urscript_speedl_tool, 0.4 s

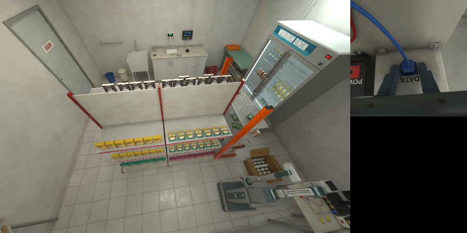R 1899 1754 113, 71 69 11, -14 -1 99, 34. Base. Camera 1804, 1 82 57, 100 -2 0

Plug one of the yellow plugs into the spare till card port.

speedl(in_tool([-0.018, -0.056, -0.089, 0.15, 0.19, 0.16]), a=5)
rq_move(177)
set_base([0.000, 0.000, 0.000])
